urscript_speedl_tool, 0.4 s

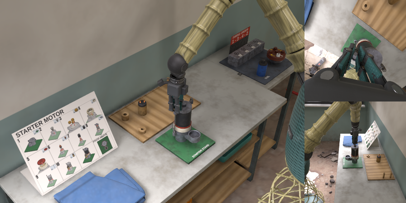R 102 1116 1366, 0 100 0, 49 0 87, 14. Camera 1358, 0 62 78, 100 0 0

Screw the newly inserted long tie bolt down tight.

speedl(in_tool([0.000, 0.000, 0.001, 0.00, 0.00, -0.19]), a=5)
rq_move(223)
